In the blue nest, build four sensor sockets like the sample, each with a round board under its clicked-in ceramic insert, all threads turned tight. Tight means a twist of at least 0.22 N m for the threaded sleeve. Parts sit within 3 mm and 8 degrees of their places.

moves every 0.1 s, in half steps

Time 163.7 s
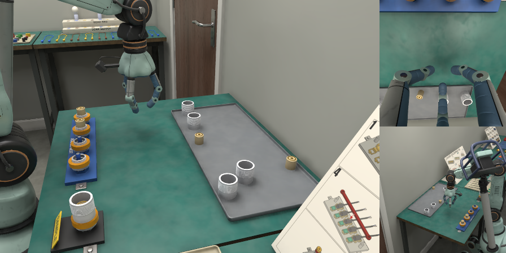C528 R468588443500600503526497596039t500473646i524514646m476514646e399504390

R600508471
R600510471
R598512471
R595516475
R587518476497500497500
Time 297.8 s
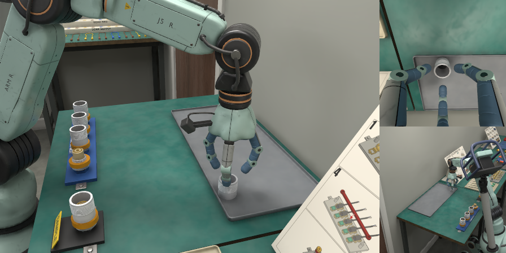C528 R519596378500600500526500597053t500465647i530517646m470518647e437515397

hold
hold
R499508498
R499514496
R499520498
R498522501
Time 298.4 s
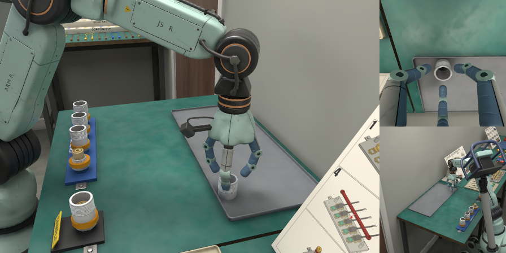C528 R519599378500600500526500597053t500465647i530517646m470518647e437515397

R500520500
R500514500
R500508500
R500504500
hold
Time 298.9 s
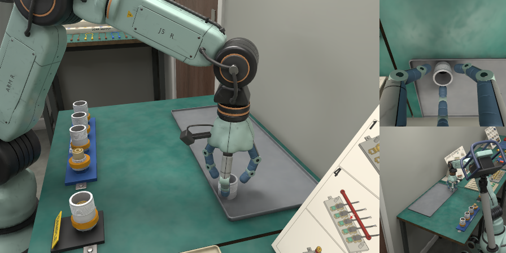C528 R519602378500600500526500597053t500465647i530517646m470518647e438515397

hold
hold
Rt500505500i496498500m504497500
hold
Rt500505500i496498500m504497500
Rt500505500i496498500m504497500
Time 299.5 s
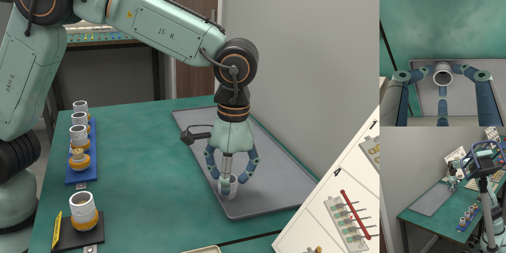C528 R519602378500600500526500597044t500471647i526515646m474515647e438515397

Rt500505500i496498500m504498500
Rt500505500i496498500m504498500
Rt500505500i496498500m504498500
Rt500501500i499500500m501499500
Rt500505497i494496497m507496497
Rt500509495i488493494m512493494
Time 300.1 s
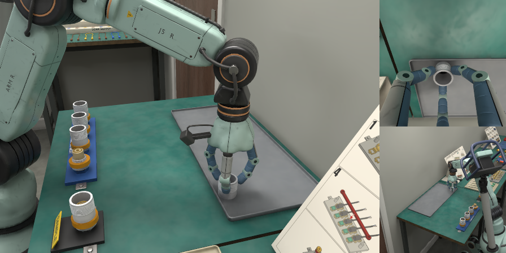C528 R519602378500600500526500597035t500475646i523513646m477513647e438515397

Rt500513495i485491493m516491493
Rm515491493
R500498500
R500490500500498500500
R496478501500494500500t500511495
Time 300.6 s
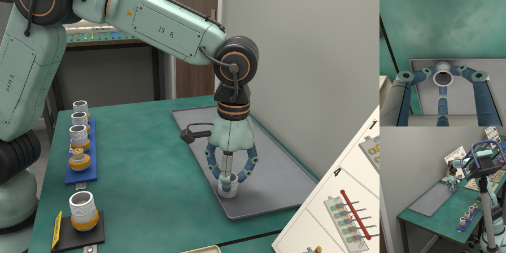C528 R519601378500600500525500597034t500476646i522513646m478513646e438515397

R489462506500486500500
R474452516500478500500
R453450528500470500500
R432454536500464500500
R417458542500464500500
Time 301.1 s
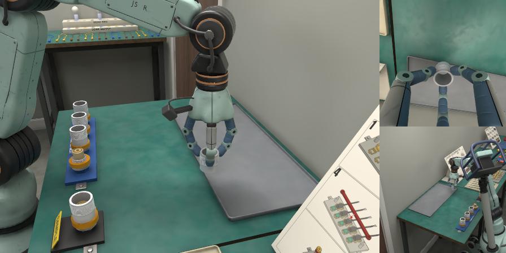C528 R507589385501600500499500600034t500476646i522513646m478513646e425510400

R407466543501464502500
R402472541501464502500
R401478537501462502500
R398482534501462502500
R398486530501464502500
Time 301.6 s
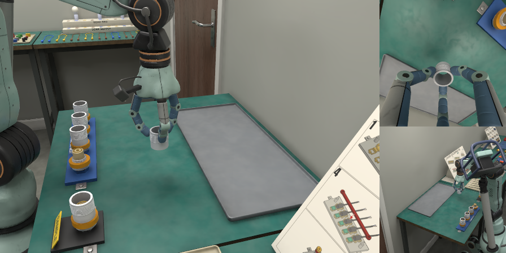C528 R479582395501600500465500594034t500476646i522513646m478513646e397504404

R397488526501464502500
R393492521501464502500
R393496517501464502500
R397500509501464502500
R401504503501464502500
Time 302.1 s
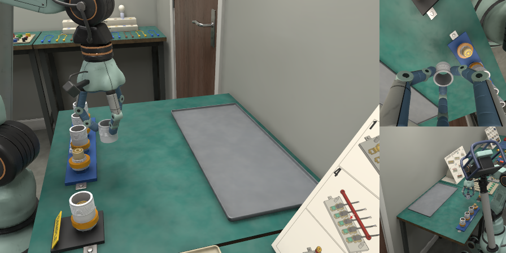C528 R450581400501600500435500576034t500476646i522513646m478513646e367508405

R412506499500464500500
R432508496501464502500
R450512493501464502500t500511496i486493494m514490493
R468514495499464503500
R482514496498466501500
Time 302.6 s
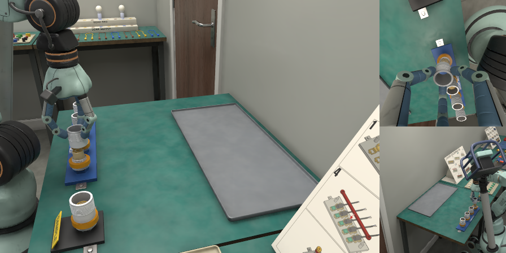C528 R435584398500600500413500549034t500476646i522513646m478513646e350515410

R492510497500474500500
R497508499500484500500
R500504500500492500500
hold
hold
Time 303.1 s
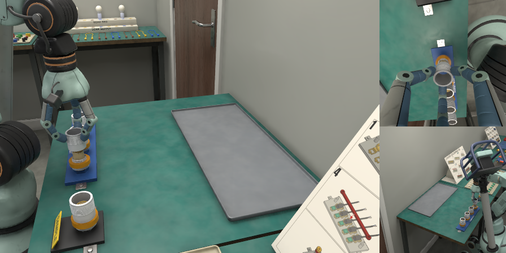C528 R435586398500600500408500540034t500476646i521513646m478513646e349516410

R500504500
R500510500
R500520500
R500526500
R497522499
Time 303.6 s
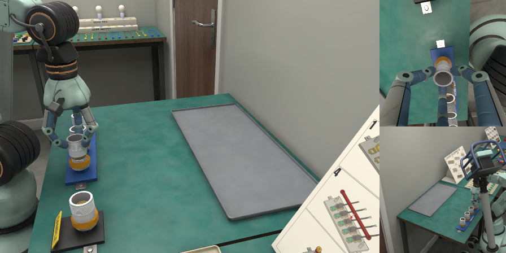C528 R435590398500600500408500540034t500476646i521513646m478513646e349515409

R500516500
R500512500
R500510500i487491494
R500506500
R500504500
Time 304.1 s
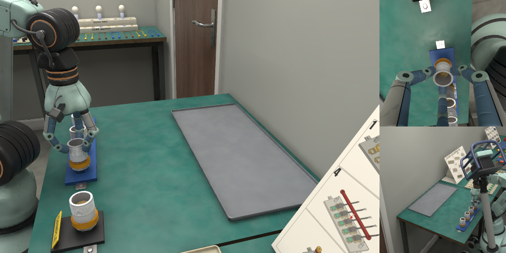C528 R435593398501600500408500540034t500476646i522513646m478512646e350515409

hold
hold
R500504500500530500500
R500504500501562502500
R498504501501588502500
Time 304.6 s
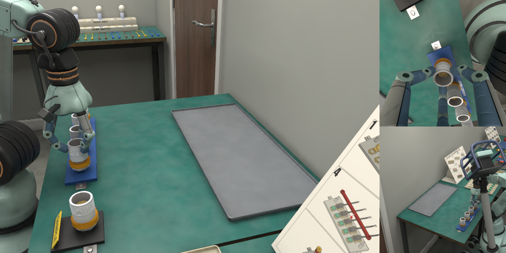C528 R435593398500600500425500566034t500476646i522512646m478513646e350515409

R498504501500604500500
R498504501500612500500
R501504502501616502500i486494495
R501504502501616502500
R500504500501614502500
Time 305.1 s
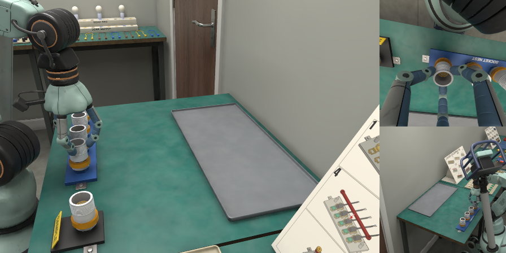C528 R435593398500600500520500598034t500476646i522512646m478513646e350515408

R500504500500614500500
R501504502500614500500
R501504502501614502500
R503504501501614502500
R503504501500616500500
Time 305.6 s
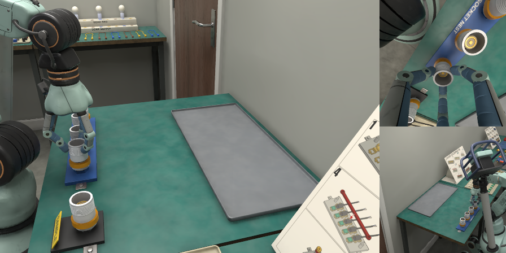C528 R435593398500600500595501530034t500476646i522512646m478513646e350515408

R500504500500614500500
R500506500500614500500
R502506499500614500500
R502504499500614500500
R502504499500616500500m513489494
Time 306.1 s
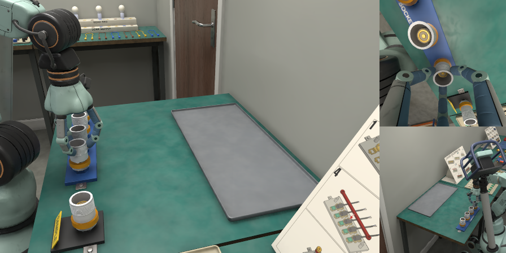C528 R435593398500600500573500431034t500476646i522512646m478513646e350515408

R500504500500614500500
R500504500500614500500
R500506500500614500500
R500504500500616500500
R500504500500614500500
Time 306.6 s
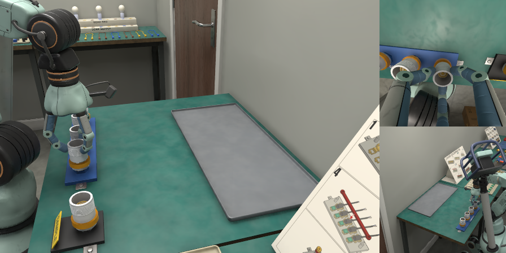C528 R435593398500600500474500403034t500476646i521512646m478512646e350515409

R499506498498614501500
R499504498498614501500
R500504500500612500500
R500504500500596500500
R500504500500576500500
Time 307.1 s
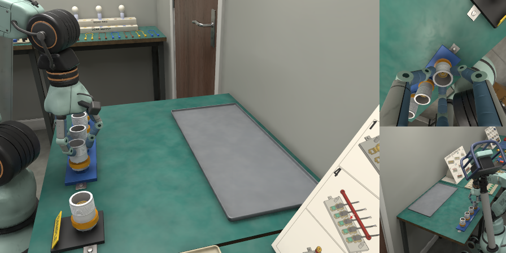C528 R435593398500600500406500467034t500476646i521513646m478512646e350515409

R500504500500542500500
R500504500500516500500
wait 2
Rt500509496i490495496m511493495
R500502500t500503499i497498499m504498499
R500502500500496500500t500499500i501500500m499500500
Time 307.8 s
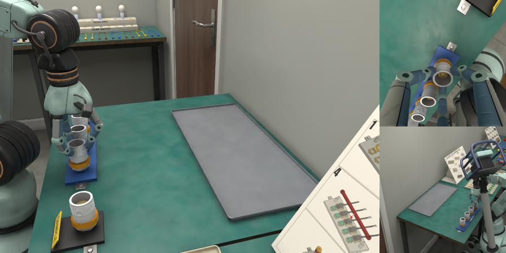C528 R435593398500600500402500479034t500476646i522513646m477513646e350515409

R500502500500488500500t500497500i503502500m497501500
R500502500500462500500t500495500i504502500m496502500
R500502500500434500500t500493500i506503500m495503500
R500500500500414500500t500495500i504502500m497503500
R501498502500398500500
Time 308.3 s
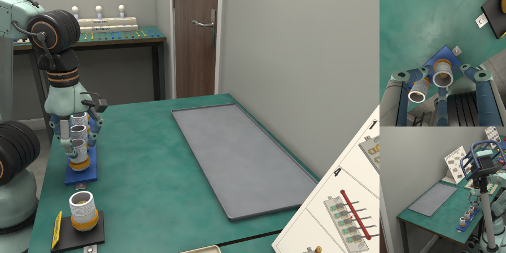C528 R435593398500600500422500437047t500468646i527516646m472515646e350515409

R501498502500396500500
R500500500500394500500
R500500500500392500500
R500500500502392499500
R498500501502392499500
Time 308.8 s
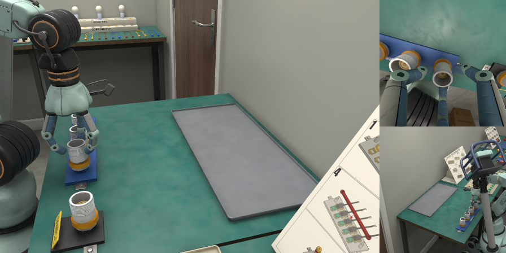C528 R435593398500600500512500401049t500468646i528516646m472516646e350515408

R498500501500396500500
R498500501500392500500
R500498500500394500500
R499498498500394500500
R499500498502394499500
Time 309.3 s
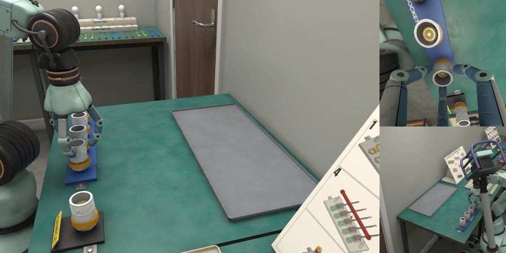C528 R434593398500600500591500458049t500468646i528516646m472516646e350515408

R499500498502394499500
R499500498499394498500
R501500497499392498500
R502500499500394500500
R502500499500394500500
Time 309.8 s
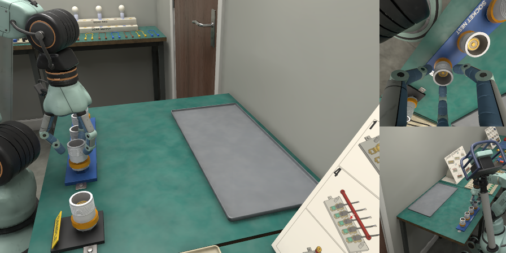C528 R435593398500600500584500555049t500468646i528516646m472516646e350515410

R499500498500392500500
R500500500500394500500
R502500499500394500500
R502500499499394498500
R502500499499396498500
